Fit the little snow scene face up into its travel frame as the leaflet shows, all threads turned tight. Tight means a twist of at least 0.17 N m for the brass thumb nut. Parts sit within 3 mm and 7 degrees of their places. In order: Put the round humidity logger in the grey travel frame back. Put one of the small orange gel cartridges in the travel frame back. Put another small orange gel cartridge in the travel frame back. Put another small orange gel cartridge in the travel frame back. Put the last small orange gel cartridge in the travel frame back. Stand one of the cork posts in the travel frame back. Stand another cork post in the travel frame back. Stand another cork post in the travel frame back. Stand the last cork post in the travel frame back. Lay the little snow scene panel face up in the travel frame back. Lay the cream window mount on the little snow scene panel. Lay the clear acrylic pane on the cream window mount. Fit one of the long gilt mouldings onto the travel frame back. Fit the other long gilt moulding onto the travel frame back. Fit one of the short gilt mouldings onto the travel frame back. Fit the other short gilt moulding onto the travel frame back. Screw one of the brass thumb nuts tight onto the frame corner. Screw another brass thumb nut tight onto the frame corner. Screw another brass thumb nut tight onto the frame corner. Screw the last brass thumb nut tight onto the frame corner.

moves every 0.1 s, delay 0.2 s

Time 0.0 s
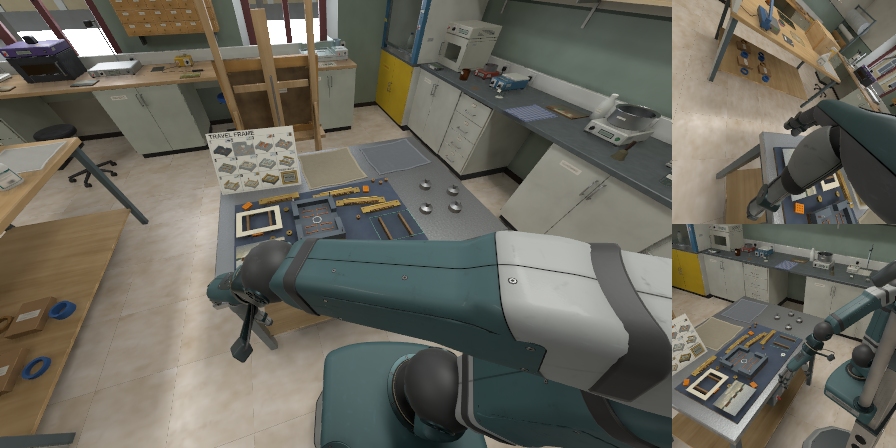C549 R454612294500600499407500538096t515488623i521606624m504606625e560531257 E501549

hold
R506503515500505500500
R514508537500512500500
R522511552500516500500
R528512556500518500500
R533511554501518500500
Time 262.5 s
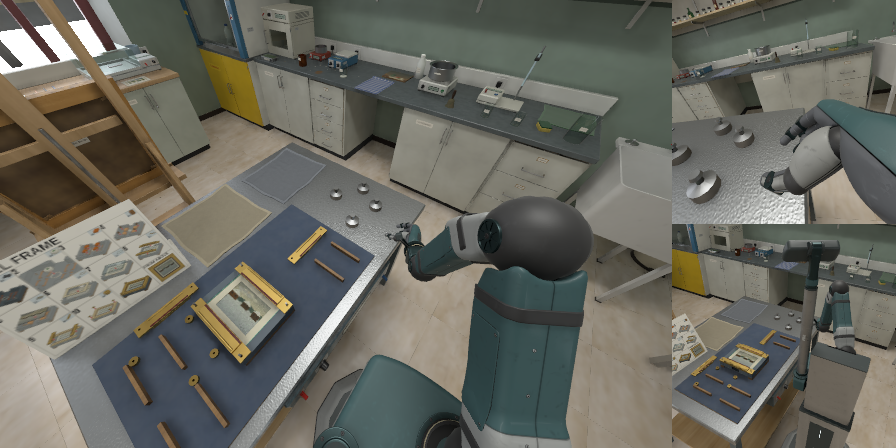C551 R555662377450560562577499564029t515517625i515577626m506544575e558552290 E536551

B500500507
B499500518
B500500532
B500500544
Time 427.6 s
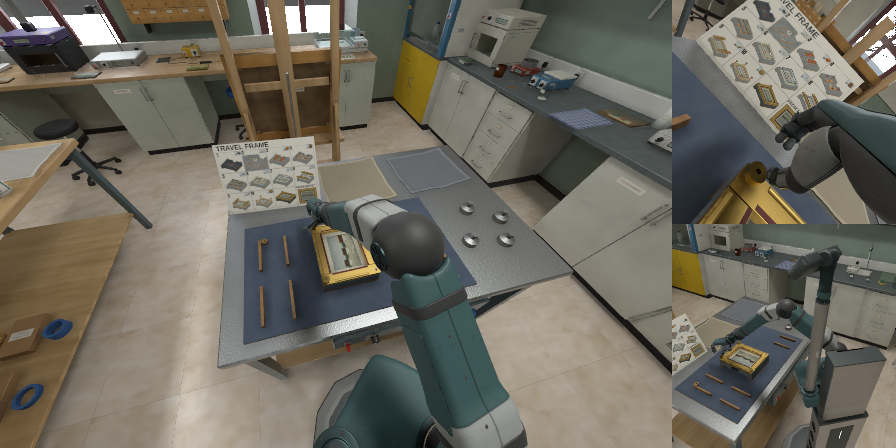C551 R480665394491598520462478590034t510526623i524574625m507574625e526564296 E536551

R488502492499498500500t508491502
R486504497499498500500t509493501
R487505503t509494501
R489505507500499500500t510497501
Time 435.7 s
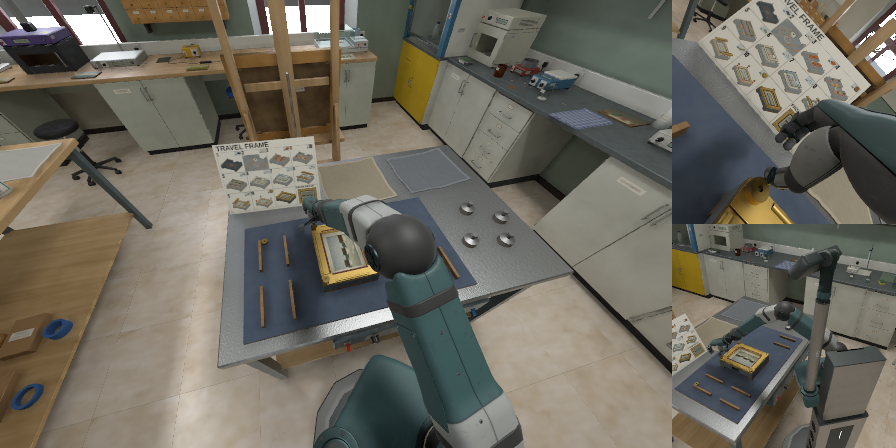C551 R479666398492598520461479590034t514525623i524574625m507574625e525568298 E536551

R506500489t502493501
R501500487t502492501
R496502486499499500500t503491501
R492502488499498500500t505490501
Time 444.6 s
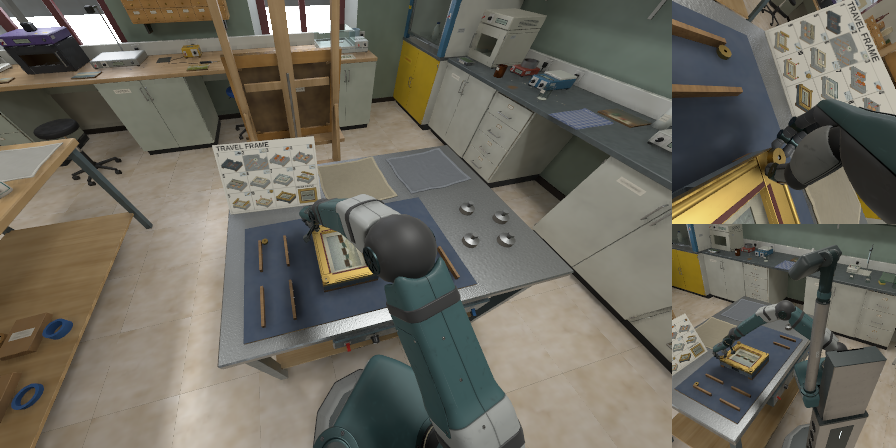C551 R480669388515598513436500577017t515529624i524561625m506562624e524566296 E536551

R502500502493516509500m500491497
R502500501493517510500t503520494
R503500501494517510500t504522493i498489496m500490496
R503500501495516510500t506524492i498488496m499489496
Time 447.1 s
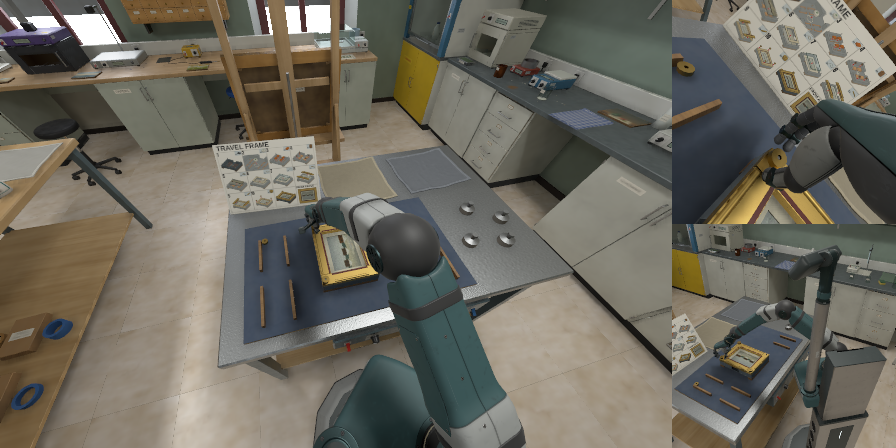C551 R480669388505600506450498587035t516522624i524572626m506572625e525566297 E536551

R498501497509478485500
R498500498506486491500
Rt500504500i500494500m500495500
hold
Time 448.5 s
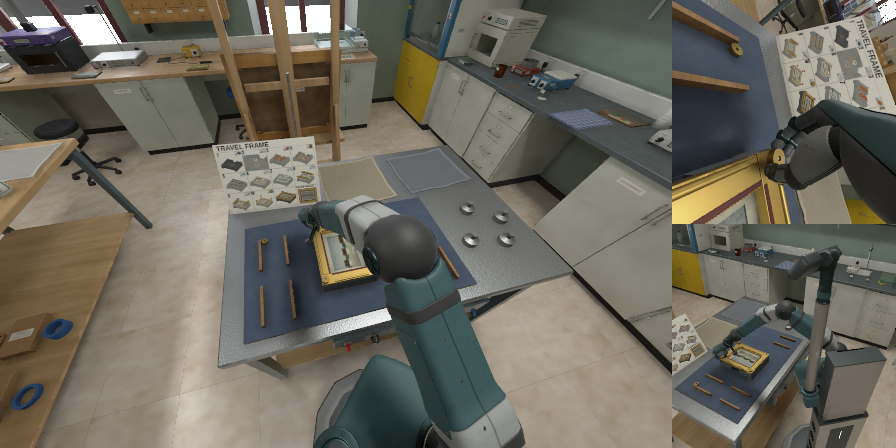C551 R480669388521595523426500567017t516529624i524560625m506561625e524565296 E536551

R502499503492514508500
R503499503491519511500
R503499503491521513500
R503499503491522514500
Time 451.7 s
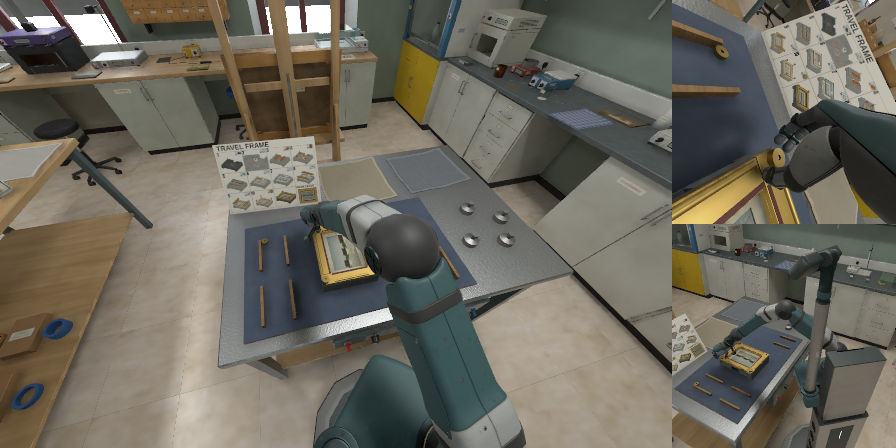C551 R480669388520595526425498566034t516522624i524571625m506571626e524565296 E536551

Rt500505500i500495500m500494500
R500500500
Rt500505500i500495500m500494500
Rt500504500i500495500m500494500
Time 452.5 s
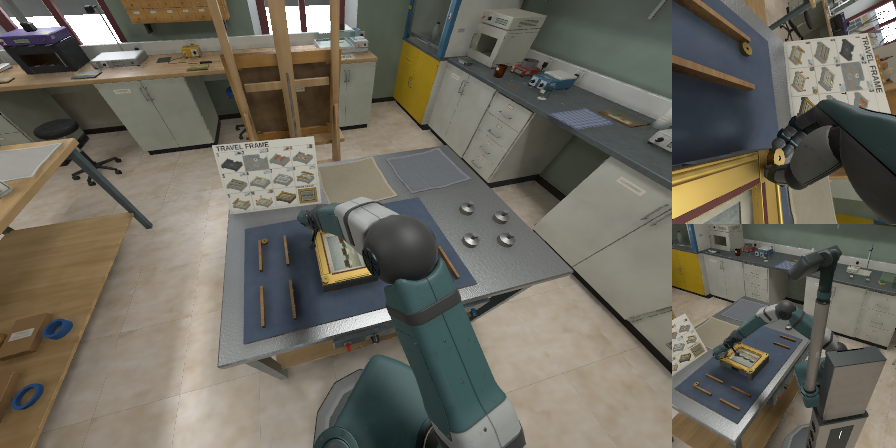C551 R480669388523592530420500560021t515525625i524561626m506561626e523565295 E536551

Rt501513497i499496498m500494497
Rt502522493i498491496m499489495
R501500500499501501500t502520494
R501499501495507504500i498489496m499489495
R502499502491514508500t502522493i498488496m500488495
R502498503489519511500t503525492i497487496m500486495
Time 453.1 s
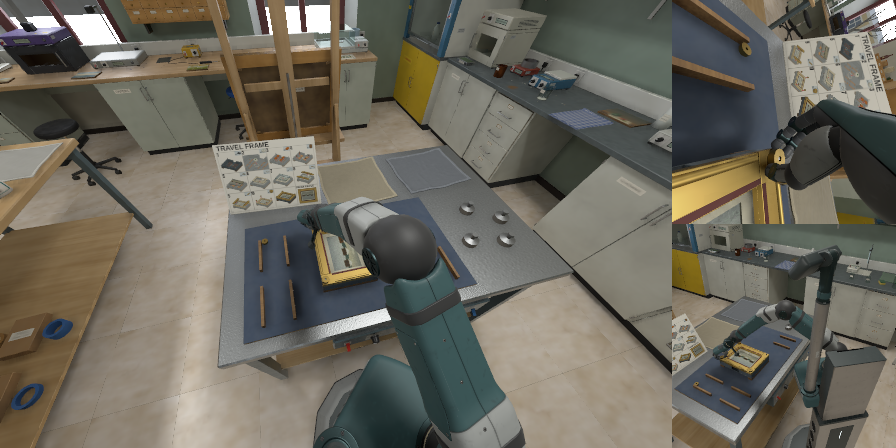C551 R480669388522594526423500564018t514528624i524561625m505560625e523565296 E536551

R503498503489521513500t505527490i497487495m500485493
R504499503490522513500
R504499502491522513500t507528490
R504499501493521513500m499486494
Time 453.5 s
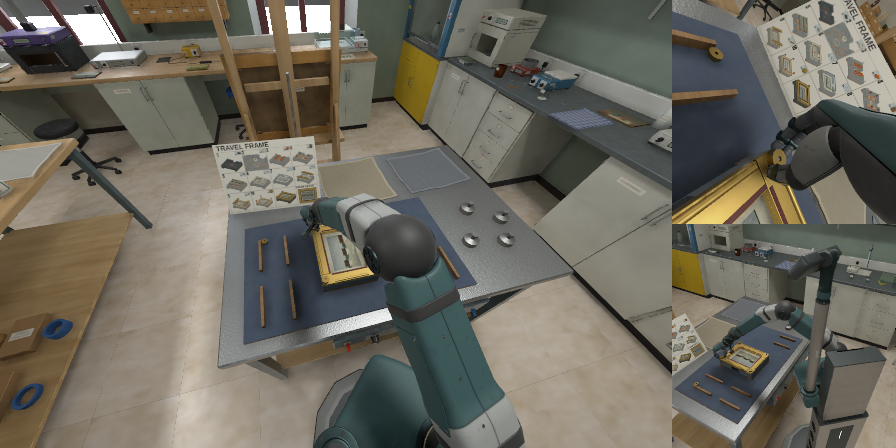C551 R480669389507600504449500586016t512528624i524559625m507560625e524567297 E536551

R503499500495518511500
R502500500497510507500
hold
R501500499t509528490
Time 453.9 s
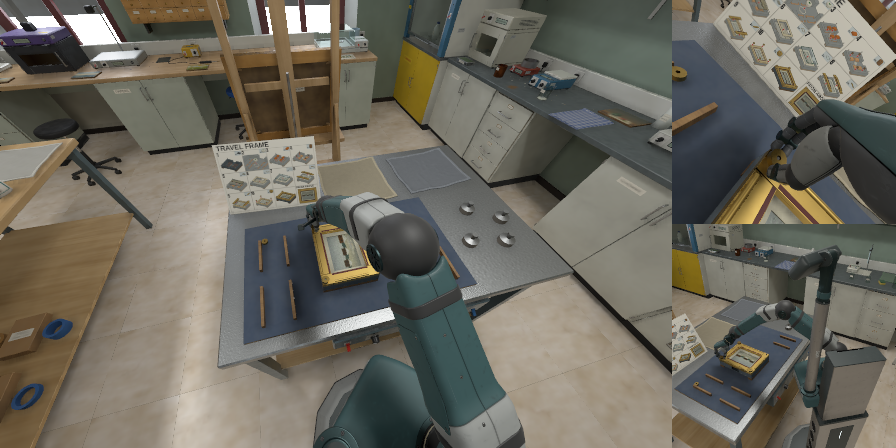C551 R480669389494600498467500594016t512528624i524559625m507560625e525567297 E536551

R501500499500500500500t507521493i498491497m499489495
Rt502507499i499497499m499496499
Rt499499500i500501500m500501500
Rt499497500i500503500m500503500
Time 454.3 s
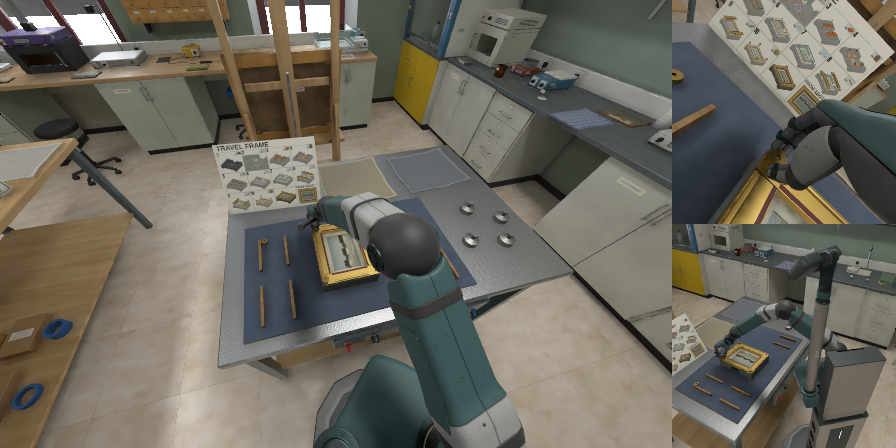C551 R480669389494600498467500594017t513528624i524560625m507561626e526566297 E536551

Rt500495500i500504500m501504500
Rt502492500i500511500m500511500
Rt503496500m499510499
Rt502499500i500506500m499505499
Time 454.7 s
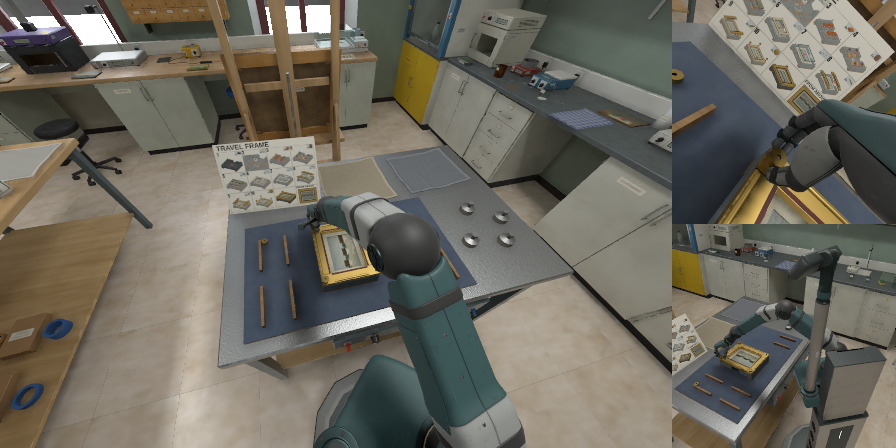C551 R481669389494600498467500594029t512523624i524566625m507567626e526566297 E536551

hold
Rt501501500
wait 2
R499499499503492495500
R498499499506484490500
R497500499507481488500
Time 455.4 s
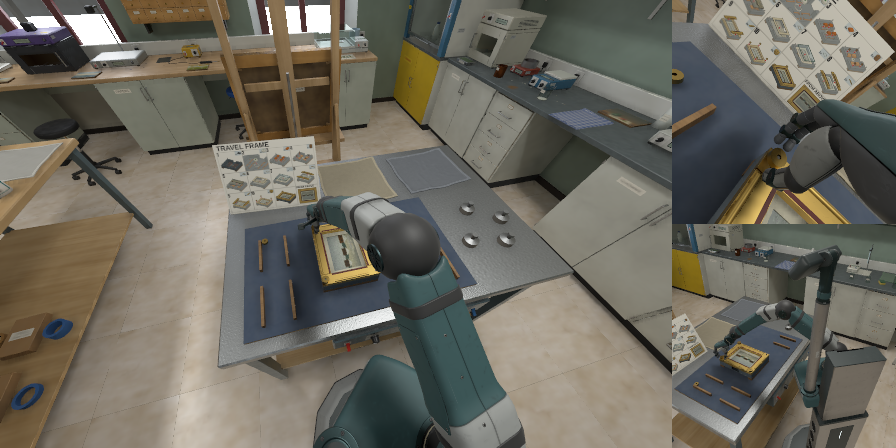C551 R480669389497600499463499593035t515522624i524572625m506572625e525566297 E536551

R498500498508481488500
R498500498508481488500
R498500498507482489500
R498500498504489493500
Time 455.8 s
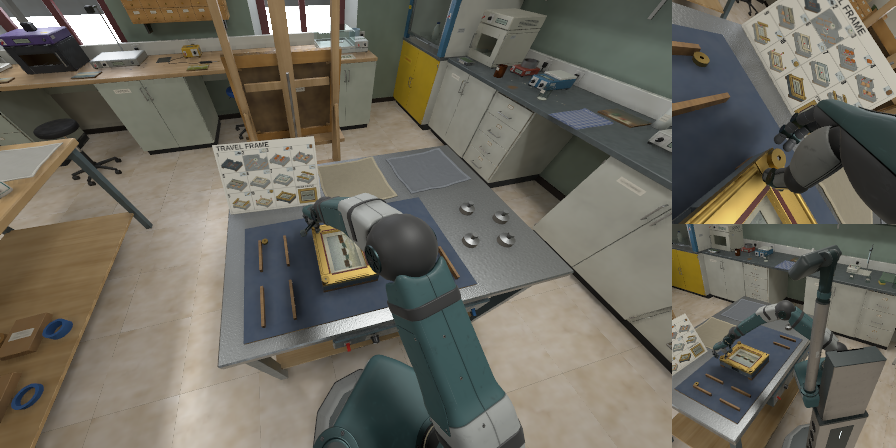C551 R480669389513598512438498579035t515522624i524572625m506572625e524566296 E536551

Rt500505500i499495500m500496500
hold
R501500500500500500500i500495500m500496500
Rt500504500i500495500m500496500
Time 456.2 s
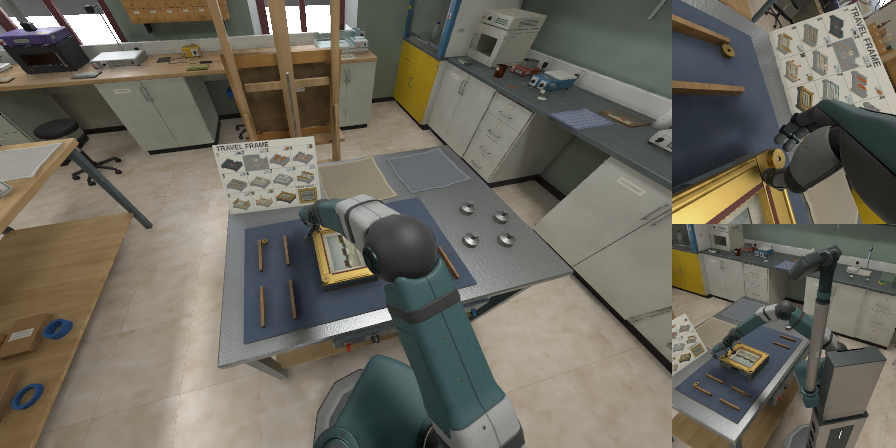C551 R480669388518597517431500572028t515525624i524568625m506569625e524566296 E536551

Rt500499500i500495500m500496500
Ri500495500m500496500
Ri500495500m500496500
Ri500499500m500496500
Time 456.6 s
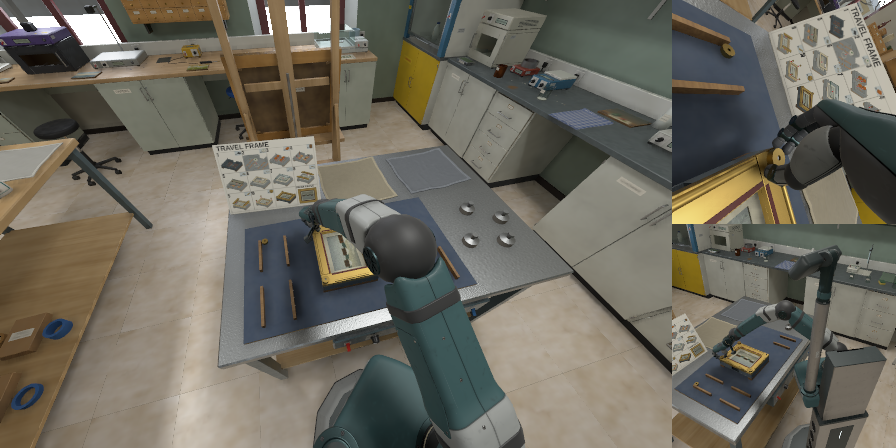C551 R480669388518597518431500572023t515526624i524563626m506565625e524566296 E536551

Rm500496500
Rt500501500i500498499m500501500
Rt501511498i499493498m500496498
Rt502519495i498489497m499492497
R500500500499501501500t501516495i498491497m499493497
R501500500497507504500t502518495i498489497m500492497
R502499501494513508500
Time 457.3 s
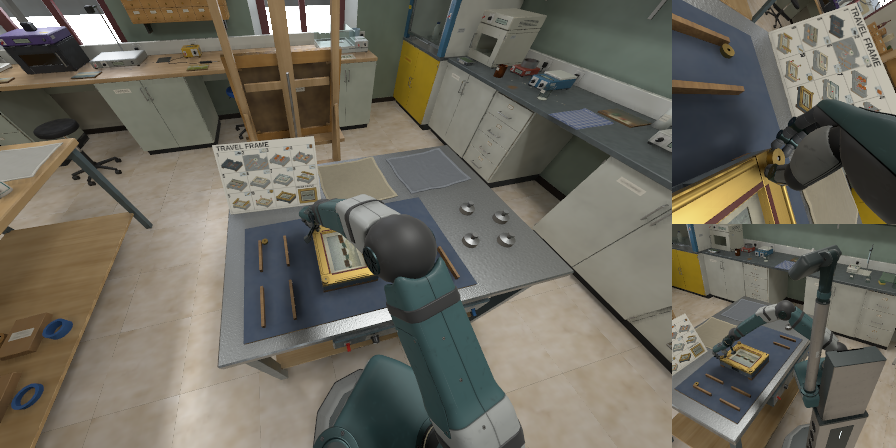C551 R480669388518597517431500573018t515528624i524560625m506561625e524566296 E536551

R502499502492518511500t502519494i498489496
R503500502491521513500t503521493i498488495m499491495
R504500502492522514500t505524492i498488495m499489495
R504499501494521514500t507525491m499488495
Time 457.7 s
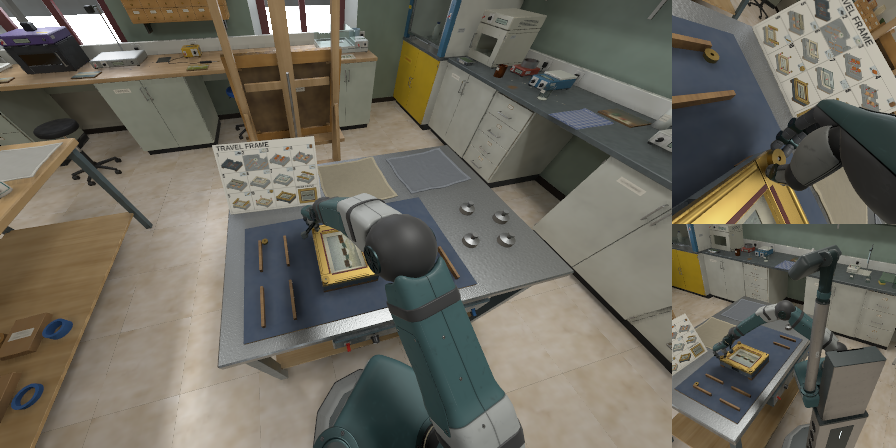C551 R480669388505600504451500587017t512528624i524559625m507561625e525567297 E536551

R504499501495519513500
R504500501496517512500t509524491i497488495
R503500500498511508500
hold
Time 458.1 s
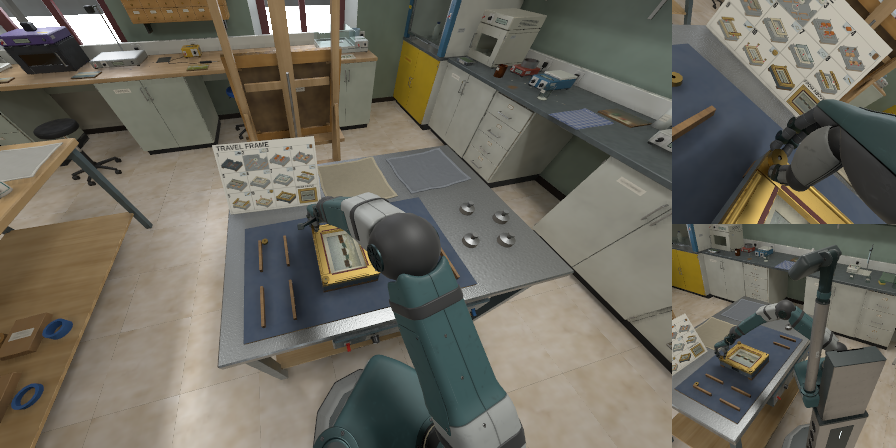C551 R480669389486599497478500598016t511529623i525558625m506562625e526566297 E536551

R501499500
Rt508518495i497490496m499490496
Rt503506499i499497499m500497499
Rt500499500i500501500m500501500
Rt500497500i500503500m500503500
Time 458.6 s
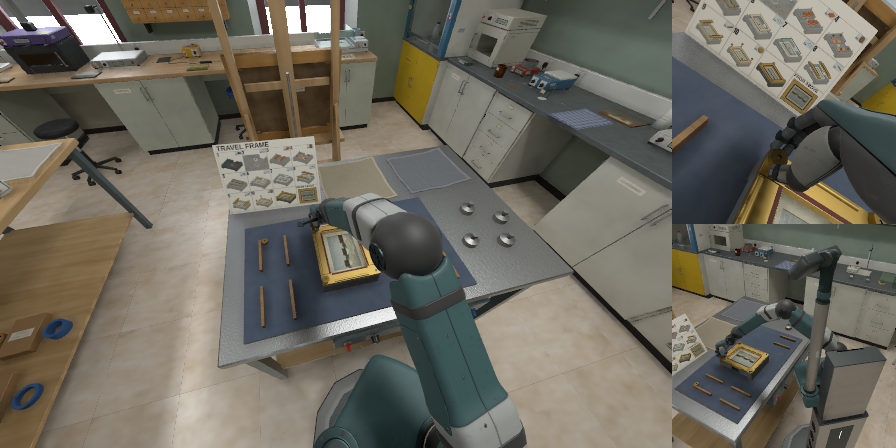C551 R480669389484599497481500598017t511528623i525559625m506562625e526566297 E536551

Rt500496500i500504500m500505500
Rt502492500i500512499m500509500
R500500500t503495501i499511500m500507501
Rt503498501i499507500
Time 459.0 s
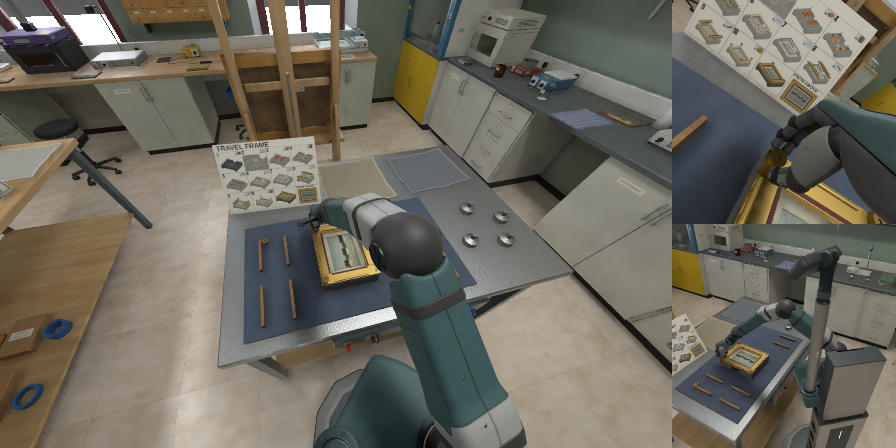C551 R481669389484599497481500598028t511524623i525565625m506568625e526566297 E536551

Rt503501500i499501500
Rt503501500
Rt504501500
hold
Rt505501501
R499500500501498499500
R498500499503491494500t506502501
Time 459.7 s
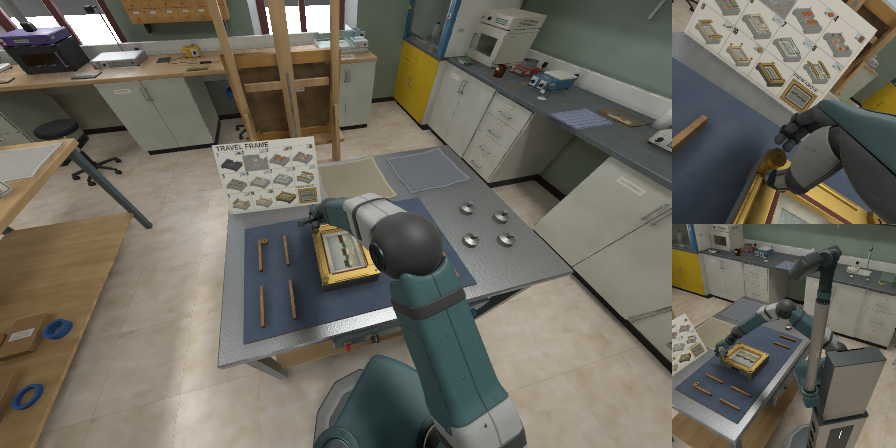C551 R481669389484599497481500598035t513522624i524572625m506572626e526566297 E536551

R497500499506483489500
R497501499508480487500t505501500
R498501499508479486500t504501500
R499501498508479486500
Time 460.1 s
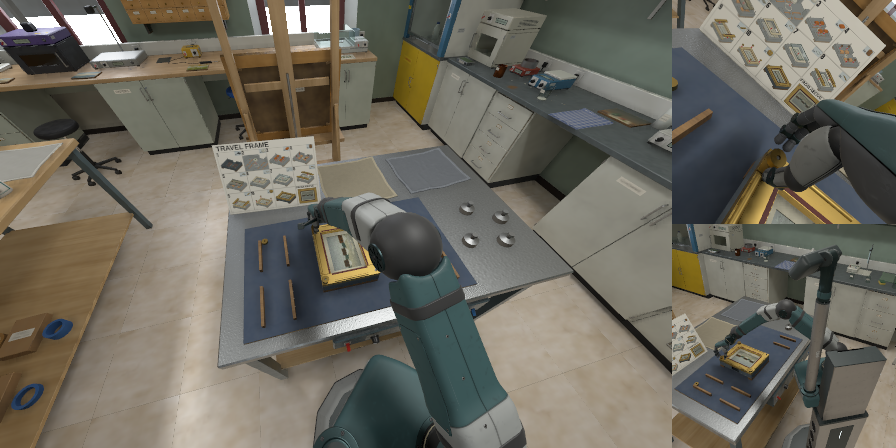C551 R480669389495600501465497594034t516523625i524572625m506572626e525566297 E536551

R498500498508479486500t499500500
R498501498508479486500t497499499
R498501498508480486500
R499501499505487492500t497498500
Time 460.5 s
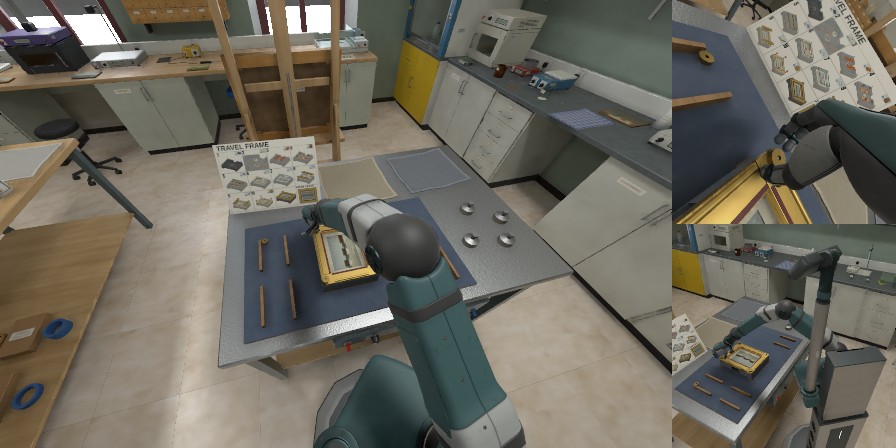C551 R480669388516597517434498575033t518524625i524572625m506572626e524566296 E536551

Rt498503500i500496500m500494499
hold
R500499500500500500500t499504500i500496500m500495500
Rt500504500i500496500m500496500
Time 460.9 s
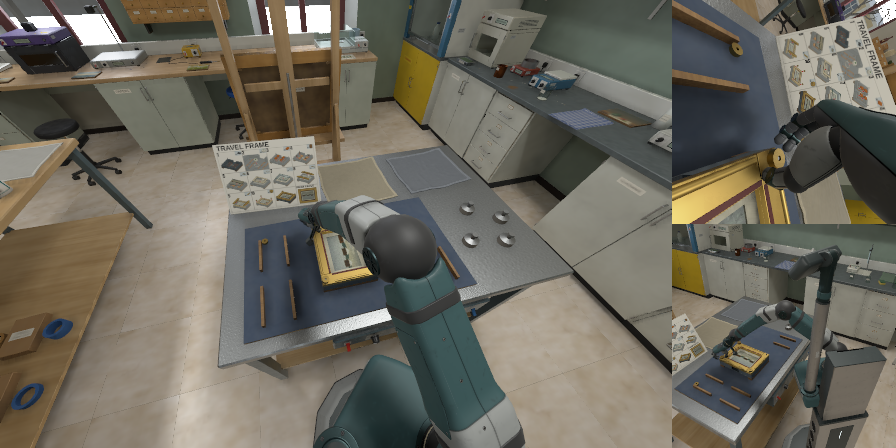C551 R480669388521595523426500567030t516524624i524569625m506569625e524565296 E536551

Rt500504500i500496500m500496500
Rt500499500i500496500m500495500
R500500500i500496500m500495500
Ri500496500m500498500
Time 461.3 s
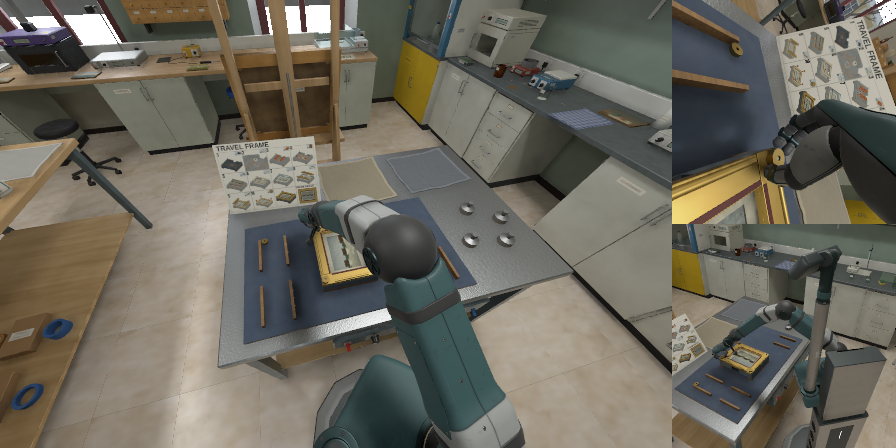C551 R480669388521595523426500567022t515527625i524564625m506563625e524565296 E536551

Ri500496500m500501500
Ri500498500
Rt501511498i499496499m500494498
Rt501519495i498493497m500490496
R501500500499501501500t501517495
R501499501496507504500t501518495i499492497m499491496
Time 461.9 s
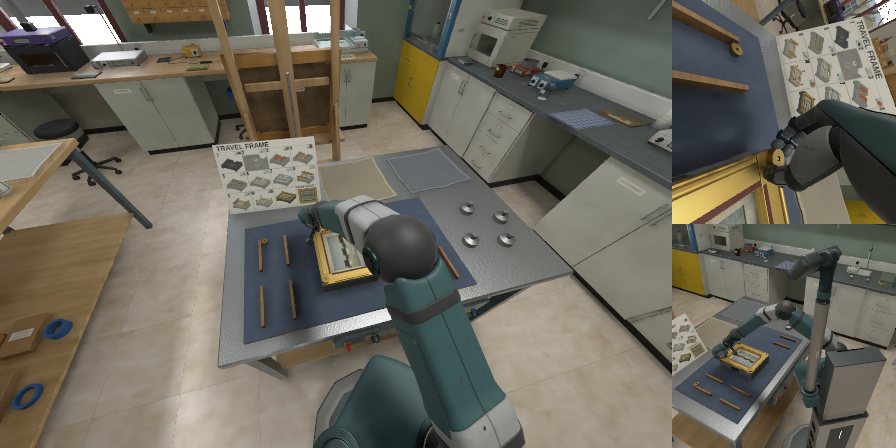C551 R480669388521595523426500567018t515527624i524560625m507561625e524565296 E536551

R502499502492514508500
R502499502491519512500
R503499502491522513500t503520494i498491497m499489496
R503499502491522514500t505523492i497490496m500488494
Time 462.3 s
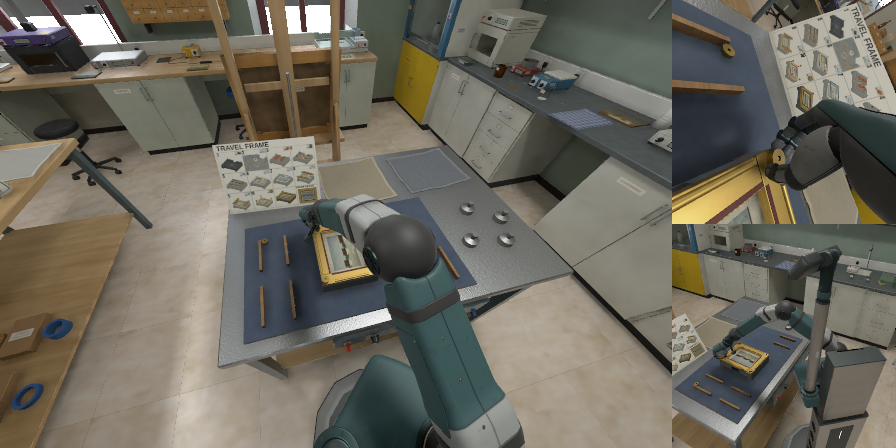C551 R480669388515598513436500577017t514528624i524560625m506561625e524566297 E536551

R503499502493522514500t506525491i497489496m500487494
R503499501494520513500t508525491
R503500500496517512500
R503500500498511507500t511525491m498486494
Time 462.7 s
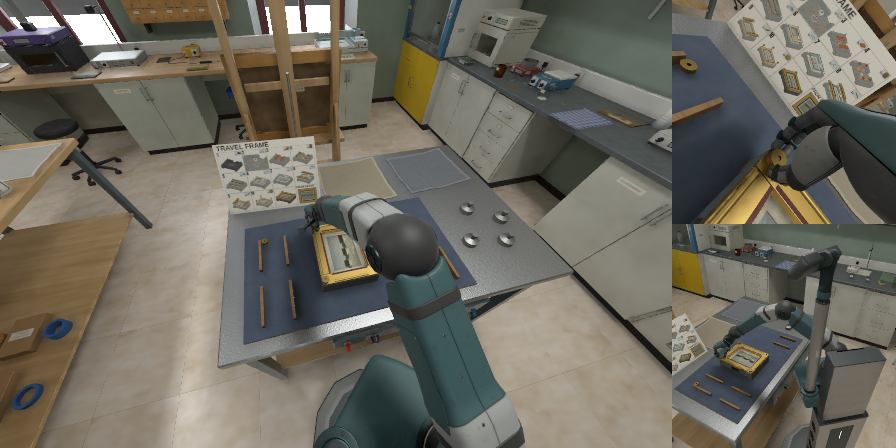C551 R480669389497600499464500593016t510529624i524559625m507561625e525566297 E536551

R502500500499504503500
hold
Rt509519495i498491497m500489496
Rt503506499i499497499m501497499
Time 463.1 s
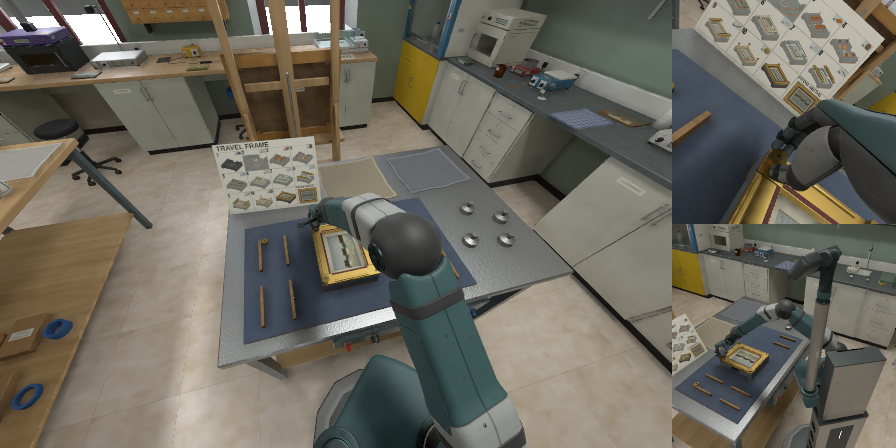C551 R480669389488599497476500597016t510530623i524560625m505561625e526566297 E536551

Rt500499500i500501500m501501500
Rt500497500i500503500m500503500
Rt500496500i500505500m500505500
Rt503493500i500510500m500510500
Rt504495500
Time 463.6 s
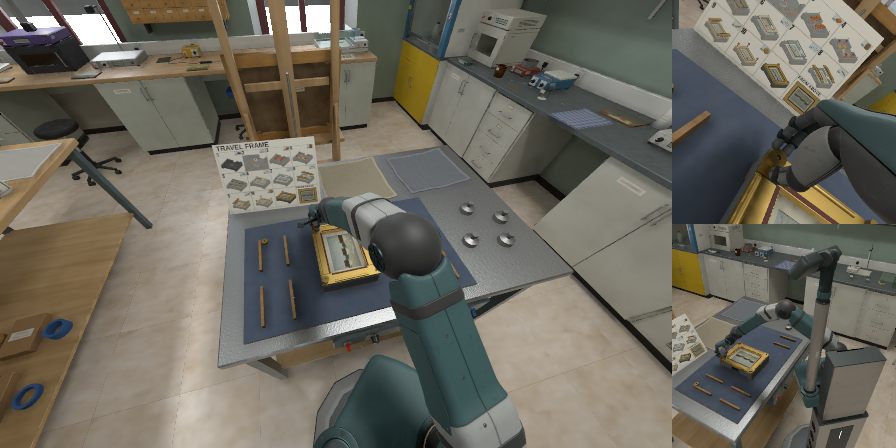C551 R481669389488599497476500597023t510526624i524563625m506564625e526566297 E536551

Rt504498500i500505500m501504500
hold
Rt502501501
hold
hold
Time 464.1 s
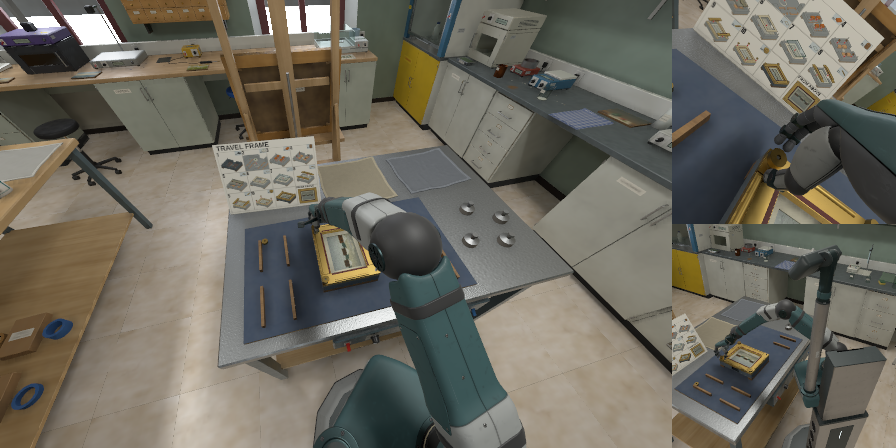C551 R481669389488599497476500597034t514522625i524571625m507571625e526566297 E536551

R499500499504491494500t502501500
R497500498508481488500
R497500498509477486500t501500500
R498500498509478485500
R498500498510478485500t499499500
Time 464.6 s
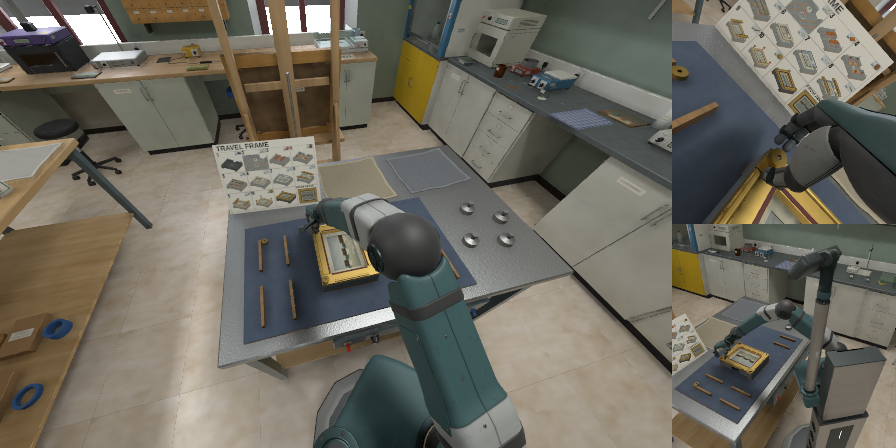C551 R480669389504600507451496587033t516523624i524571625m507571625e525566297 E536551

R498501498510478486500
R498501497510478485500
R498501497510480486500
R498500498506487491500
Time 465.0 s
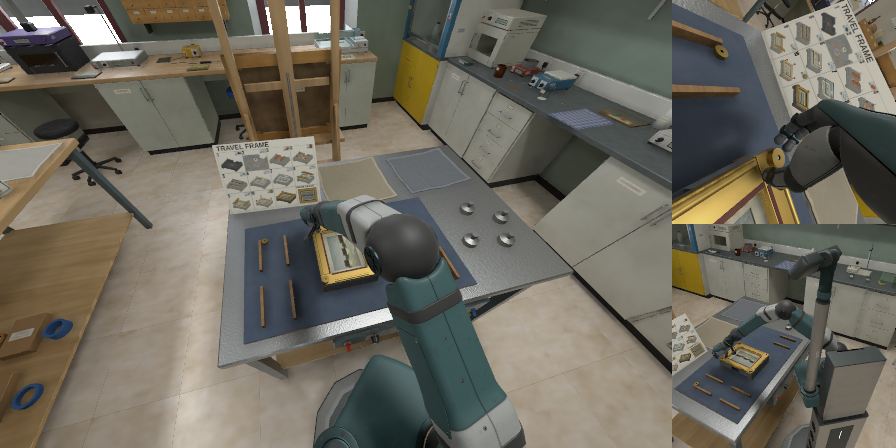C551 R480669388520595525425498566034t515522624i524571625m507571625e524565296 E536551

Rt500505500i500496500m500495500
hold
Rt500505500i500496500m500495500
Rt500505500i500496500m500495500
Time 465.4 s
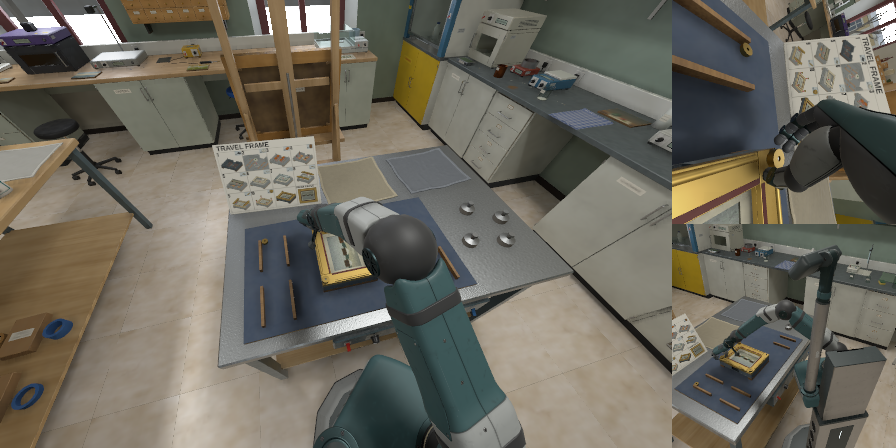C551 R480669388523592530420500560027t515525624i524568625m507567625e523565295 E536551

Rt500499500i500496500m500495500
Rt500499500i500496500m500495500
Ri500495500m500499500
Ri500495500
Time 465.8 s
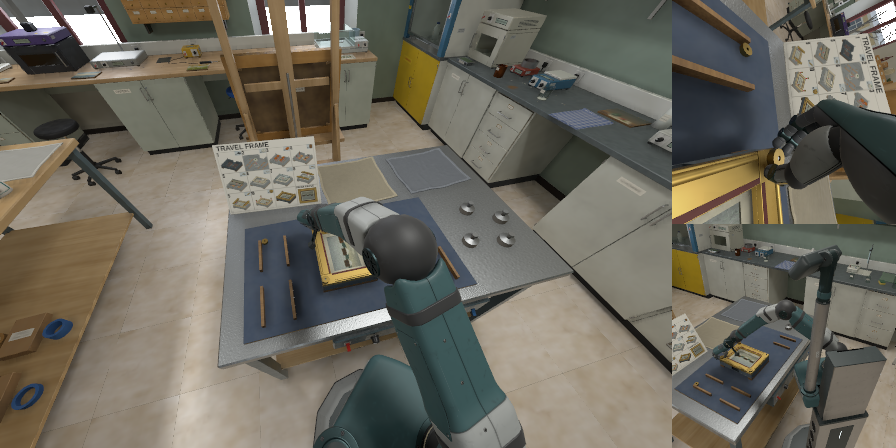C551 R480669388523592530420500560022t515526625i524564625m507562626e523565295 E536551

R501500500i500495500
Rt501507498i499498499m500496498
Rt501518495i498494497m499491496
Rt502526491i498489495m499487494
R501500500500501501500t502524492m499488495
R501499501496507504500t502519495i499491497m500491497
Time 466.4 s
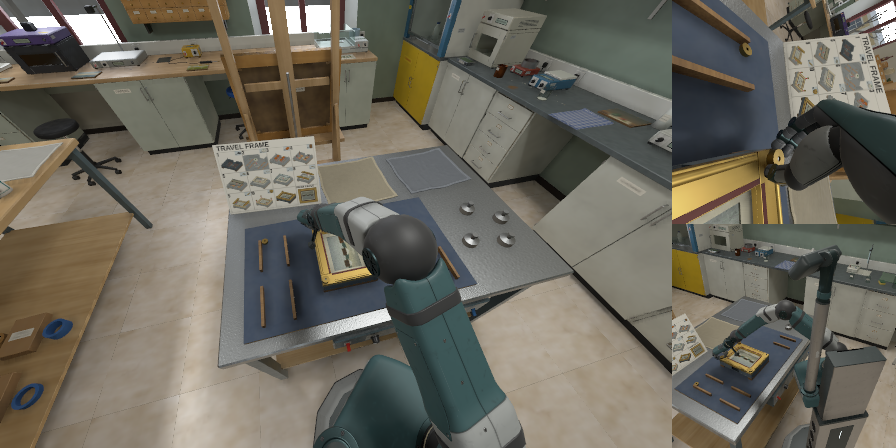C551 R480669388523592530420500560018t515528624i523561625m506561625e523565295 E536551

R501499502491514508500
R502499503488519511500
R502499503489521513500
R502499502490522513500t504520493m499490495
